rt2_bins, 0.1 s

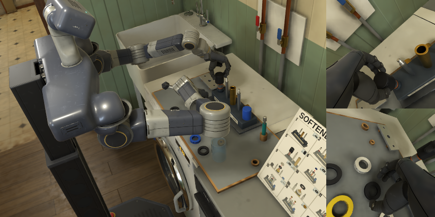R 471 78 897, 0 0 -100, 77 64 0, 51, tips 15 14 125, 24 80 125, 6 80 125, -10 40 66, -21 39 59. L 614 112 999, 0 0 -100, -100 9 0, 34, tips 15 -22 125, 24 -70 126, 6 -71 125, -10 -43 56, -22 -41 51. Base. Camera 44 -940 1839, 20 74 -64, 92 -37 -15

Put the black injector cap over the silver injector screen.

0 128 128 128 128 128 128 118 128 128 128 128 128 128 128 128 128 128 128 128 128 128 128 129 128 128 128 128 128 204 128 128 128 128 128 128 128 128 128 128 128 128 128 128 128 128 128 128
